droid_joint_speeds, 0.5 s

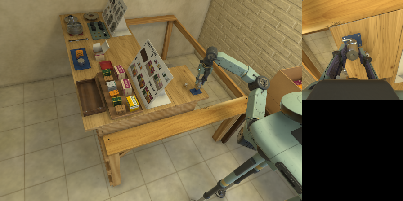R joints 47 108 -73 92 -71 105 64, 728 17 108, 0 0 -100, 24 97 0, 33. Torso joints 529. Base. Camera -7 819 1048, 56 -32 -77, -39 -92 10

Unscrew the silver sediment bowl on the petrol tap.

[0.00, 0.01, -0.01, -0.01, 0.01, 0.00, -2.09, 0.79, -0.001, 0.000, 0.000, 0.000]
